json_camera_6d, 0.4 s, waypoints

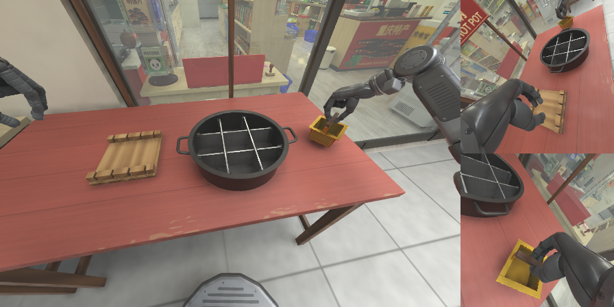R 373 -129 559, 0 67 74, -70 -53 48, 9, tips 15 33 125, 24 56 126, 6 58 125, -9 40 62, -21 40 56. L -378 -69 280, 1 67 74, -65 57 -51, 18, tips 15 -30 124, 23 -63 125, 6 -63 125, -10 -40 66, -22 -40 59. Base. Camera 435, 0 -67 -74
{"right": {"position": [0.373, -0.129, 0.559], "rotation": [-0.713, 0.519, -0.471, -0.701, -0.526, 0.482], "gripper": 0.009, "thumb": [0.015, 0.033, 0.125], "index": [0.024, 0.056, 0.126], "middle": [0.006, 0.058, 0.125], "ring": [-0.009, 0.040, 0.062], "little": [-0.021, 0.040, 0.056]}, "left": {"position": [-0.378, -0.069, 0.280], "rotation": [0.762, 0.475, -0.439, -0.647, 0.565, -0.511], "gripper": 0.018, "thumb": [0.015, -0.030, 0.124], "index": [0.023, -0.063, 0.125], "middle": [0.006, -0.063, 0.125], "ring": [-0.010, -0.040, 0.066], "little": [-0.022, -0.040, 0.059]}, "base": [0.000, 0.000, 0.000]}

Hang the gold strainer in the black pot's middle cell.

{"right": {"position": [0.364, -0.182, 0.497], "rotation": [-0.713, 0.521, -0.470, -0.702, -0.525, 0.481], "gripper": 0.000, "thumb": [0.016, 0.046, 0.120], "index": [0.023, 0.049, 0.123], "middle": [0.006, 0.051, 0.122], "ring": [-0.009, 0.041, 0.057], "little": [-0.021, 0.040, 0.053]}, "left": {"position": [-0.379, -0.069, 0.279], "rotation": [0.755, 0.484, -0.444, -0.656, 0.557, -0.509], "gripper": 0.017, "thumb": [0.015, -0.029, 0.124], "index": [0.023, -0.063, 0.125], "middle": [0.007, -0.063, 0.125], "ring": [-0.010, -0.040, 0.064], "little": [-0.022, -0.040, 0.059]}, "base": [0.000, -0.001, 0.000]}
